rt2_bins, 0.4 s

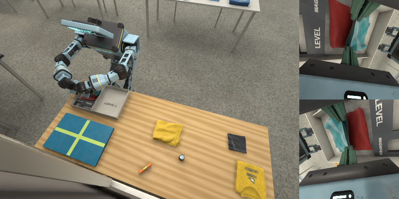R 557 -37 72, -37 16 -92, 93 1 -37, 4. L 553 53 70, -37 -15 -92, -93 -1 38, 2. Base. Camera 1094 796 1136, -50 -19 -84, -33 94 -2

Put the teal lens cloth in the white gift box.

0 151 128 108 128 132 129 254 152 128 108 128 131 127 253 128 128 128
